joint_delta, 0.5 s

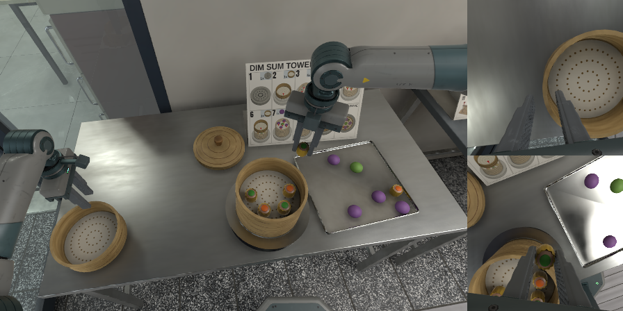R joints 118 6 -100 90 -63 84 -76, 543 74 232, 0 -1 -100, -40 -92 0, 30. L joints 85 87 -78 87 89 -97 -81, 464 700 96, 0 0 -100, -99 -16 0, 34. Torso joints 580. Base. Camera 122 256 802, 57 1 -82, 0 -100 -1

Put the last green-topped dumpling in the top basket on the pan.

R501423509492509472554499 L500500500501500499501500 B500500500
